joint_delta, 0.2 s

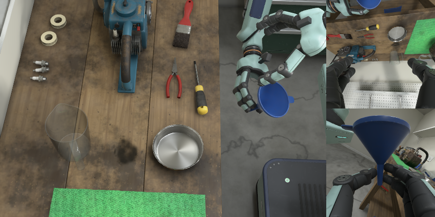R joints 32 49 5 126 -100 -77 92, 415 -86 674, 1 100 -7, 89 3 45, 13, tips 0 -19 176, 15 16 178, -15 16 178. L joints -80 1 -23 115 -66 69 -38, 444 -11 1034, 65 -11 -75, 8 99 -8, 132, tips 0 78 177, 15 -77 178, -15 -77 178. Torso joints 505. Camera 659 766 1999, 3 -53 -85, -100 -5 0

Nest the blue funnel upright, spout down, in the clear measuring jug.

R499491508497509491544487t500506498i500495498m500497499 L500499500500500500500501t500501500i500500501m500500501
